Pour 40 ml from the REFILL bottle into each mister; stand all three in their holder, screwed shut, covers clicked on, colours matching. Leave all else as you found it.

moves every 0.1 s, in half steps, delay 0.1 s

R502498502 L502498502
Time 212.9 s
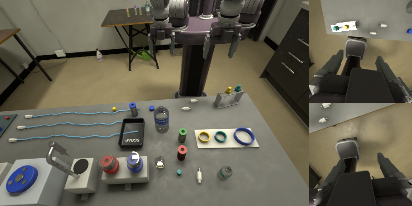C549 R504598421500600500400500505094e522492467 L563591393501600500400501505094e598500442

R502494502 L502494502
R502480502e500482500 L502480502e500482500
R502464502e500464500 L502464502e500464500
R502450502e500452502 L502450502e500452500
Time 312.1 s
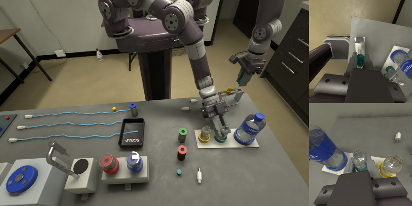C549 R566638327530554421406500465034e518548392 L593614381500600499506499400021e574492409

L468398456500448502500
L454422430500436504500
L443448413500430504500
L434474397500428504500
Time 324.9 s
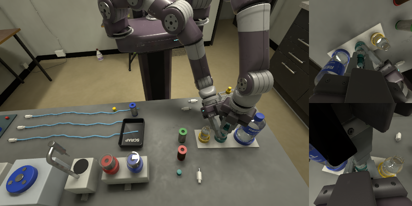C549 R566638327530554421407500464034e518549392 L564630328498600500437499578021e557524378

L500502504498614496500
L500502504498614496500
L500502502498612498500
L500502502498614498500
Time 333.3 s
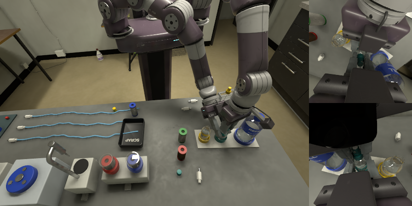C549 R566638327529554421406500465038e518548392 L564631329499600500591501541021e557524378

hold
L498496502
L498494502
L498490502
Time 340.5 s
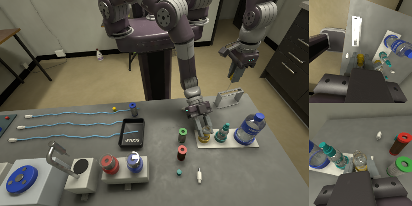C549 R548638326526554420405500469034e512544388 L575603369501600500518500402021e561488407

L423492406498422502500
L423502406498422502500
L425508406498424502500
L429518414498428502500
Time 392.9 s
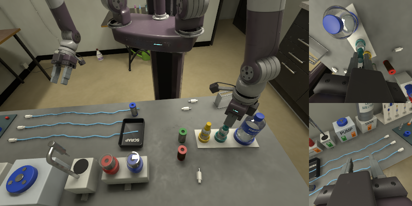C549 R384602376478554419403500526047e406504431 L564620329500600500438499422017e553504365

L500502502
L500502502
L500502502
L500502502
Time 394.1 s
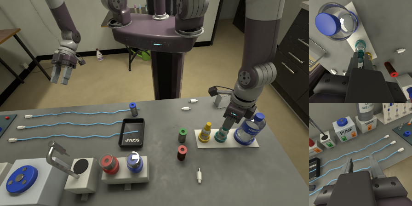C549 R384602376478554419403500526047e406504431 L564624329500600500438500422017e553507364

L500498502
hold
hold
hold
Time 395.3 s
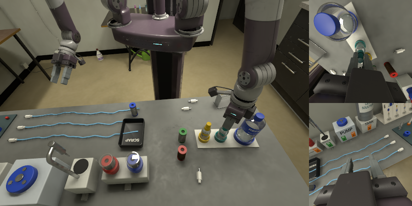C549 R383602376479554419403500526047e406504431 L563624329500600499438499422017e553507363

hold
L500520504
hold
hold
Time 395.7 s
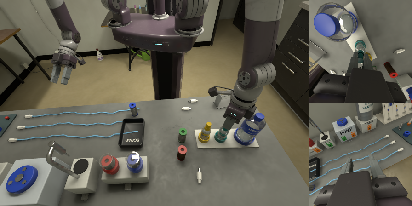C549 R383602376479554419403500526047e406504431 L564624329500600498438499422017e553507363

hold
hold
hold
L500514504
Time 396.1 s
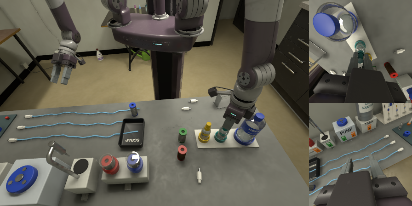C549 R383602376479554419403500526047e406504431 L564625329500600498438499422017e553508363

L500510504
L500508504
L500508506
L502506506
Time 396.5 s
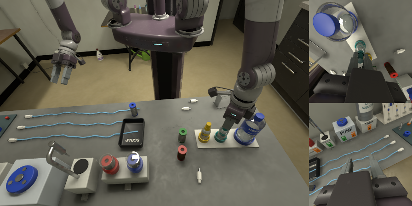C549 R383602376478554419403500526047e406504431 L564625329500600499438499422017e553507363

L502506504
L502506500
L500504500
hold
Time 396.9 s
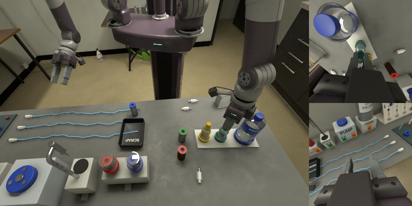C549 R383602376478554419403500526047e406504431 L564625329500600499438499422017e553507363

L498506500
L498506502
L496504504
L498504506
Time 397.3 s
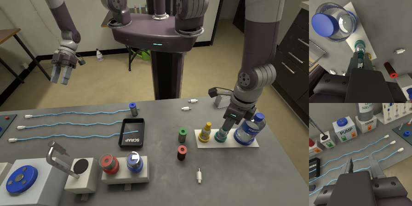C549 R383602376478554419403500526047e406504431 L563625328500600499438499422017e553508363

L500506506
L500506506
L500504508
hold
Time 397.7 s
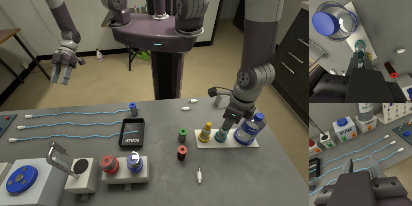C549 R383602376478554419403500526047e406504431 L563625329500600499438499422017e553507364

L502506506
L504506506
L504506504
L502504504
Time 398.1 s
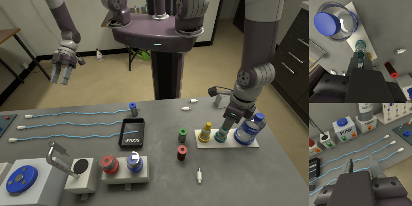C549 R383602376478554419403500526047e406504431 L564625329500600499438499422017e553507364

hold
L502506502
L502506500
L502504500
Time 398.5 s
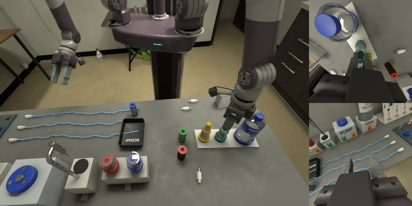C549 R383602376478554419403500526047e406504431 L564625329500600499438499422017e554507364

hold
L502506500
L500506498
L498504500
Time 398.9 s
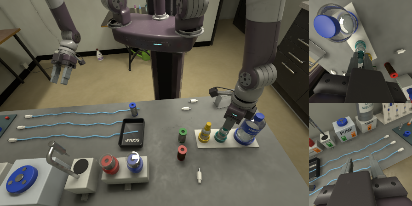C549 R383602376478554419403500526047e406504431 L564625328500600499438499422017e554508363

L498504502
L498506502
L496506502
L496504504
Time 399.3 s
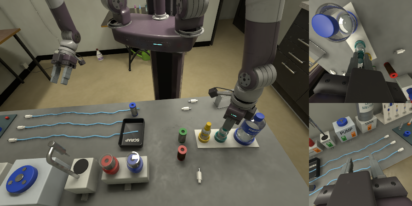C549 R383602376478554419403500526047e406504431 L564625328500600499438499422017e553508363

L498504506
L500506508
hold
L500504506
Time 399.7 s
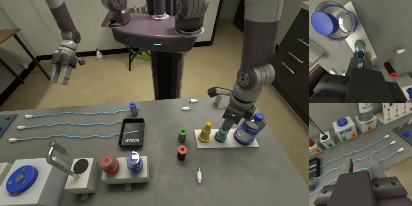C549 R383602376478554419403500526047e406504431 L563625328500600499438499422017e553507363

L500504506
L502506508
hold
L500504506
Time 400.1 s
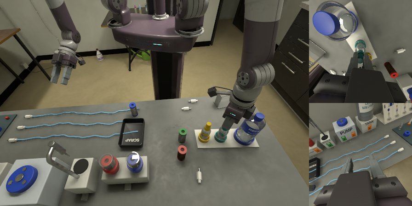C549 R383602376478554419403500526047e406504431 L563625329500600499438499422017e553507364

L502504506
L504506504
hold
L502504502
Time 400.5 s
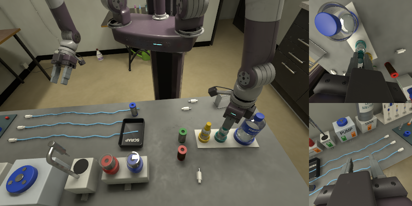C549 R383602376478554419403500526047e406504431 L564625329500600499438499422017e553507364

hold
L500506502
L500506500
L500504500
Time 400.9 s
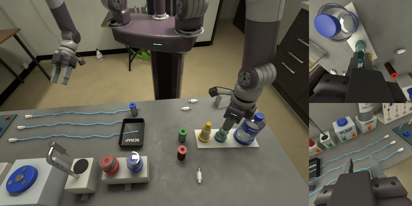C549 R383602376478554419403500526047e406504431 L564625329500600499438499422017e554507364

hold
L498504502
hold
L500506504
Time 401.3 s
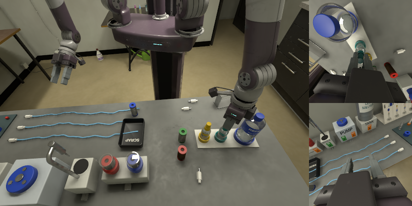C549 R383602376478554419403500526047e406504431 L564625328500600499438499422017e553507363

L500506504500504500500
L500504504
L500504504502500500500
L500504504502494500500
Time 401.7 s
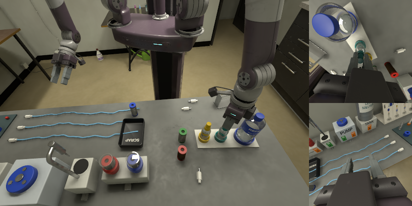C549 R383602376478554419403500526047e406504431 L564625329500600499437499423017e553507363

L500506502500494500500
L500506504500498500500
L500504504500506500500
hold
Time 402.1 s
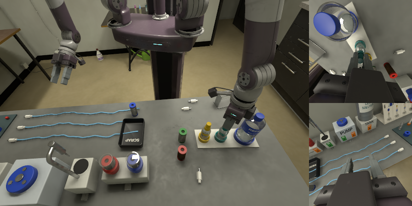C549 R383602376478554419403500526047e406504431 L564625329500600499439499421017e553507363

hold
L502506504502496500500
L502504502502494500500
L500504502
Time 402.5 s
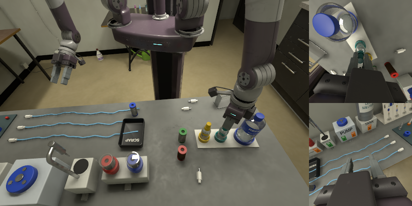C549 R383602376478554419403500526047e406504431 L564625329500600499438499422017e553507363

L500506502500504500500
L500506502500508500500
L500504502500504500500
L498504502500496500500
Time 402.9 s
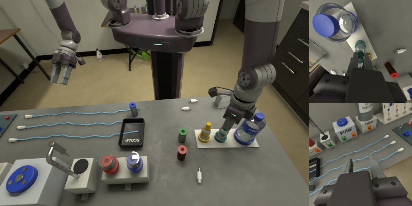C549 R383602376478554419403500526047e406504431 L564625329500600499437499423017e553507363

L498504502500492500500
L500506504
L500506504500502500500
L500504506502508500500
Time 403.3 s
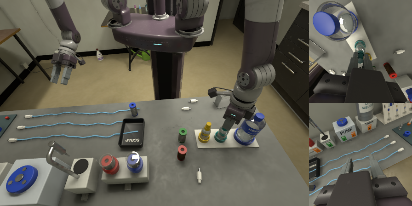C549 R383602376478554419403500526047e406504431 L563625328500600499439499421017e553507363

hold
L500504504500498500500
L500506504500492500500
L500506506
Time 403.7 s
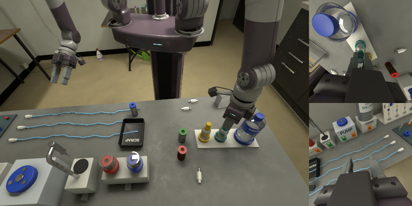C549 R383602376478554419403500526047e406504431 L564625329500600499437500422017e553507364

L502504506502502500500
L502504504502506502500
L502506502500506502500
L500506502500500500500
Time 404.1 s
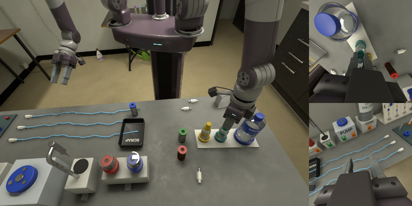C549 R383602376478554419403500526047e406504431 L564625329500600499437499422017e553507364

L500504502502494500500
L502504502502494500500
L502504500500500500500
L500506500500506500500
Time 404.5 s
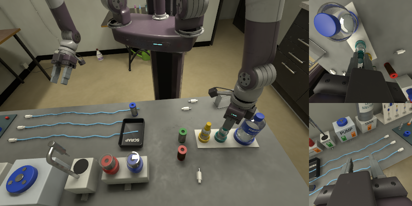C549 R383602376478554419403500526047e406504431 L564625329500600500439500421017e553507363

L498506500500506500500
L498504502
L498504504500496500500
L498506504500492500500
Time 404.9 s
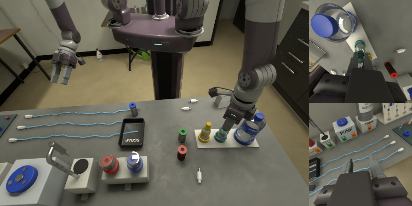C549 R383602376478554419403500526047e406504431 L563625328500600499437499423017e553508363

L498506504500496500500
L498504506500504500500
L498504506502508500500
L500506506
